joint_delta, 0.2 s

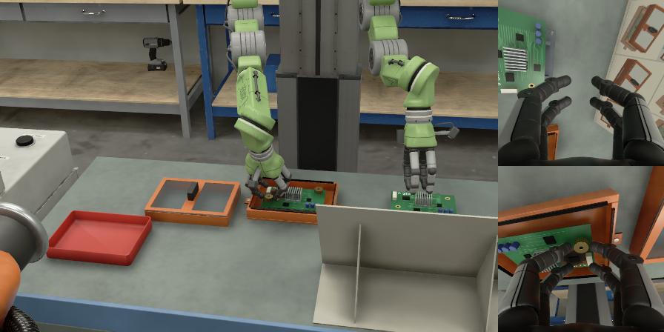R joints -14 11 59 12 53 -126 158, 482 -59 47, -34 6 -94, -15 -99 -1, 25, tips 18 -20 147, 18 21 146, -18 20 147, -18 -20 147. L joints 13 -20 69 59 34 -107 -150, 556 308 136, 35 8 -93, 92 15 36, 28, tips 18 22 147, 18 -22 147, -18 -22 147, -18 22 147. Torso joints 810. Base. Camera 1821 212 917, -84 -20 -50, -21 98 -5

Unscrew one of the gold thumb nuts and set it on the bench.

R500498498503497504496492t500505500i500495500m500495500r500505500 L500500500500500500500499i500501500r500500500 B500500500
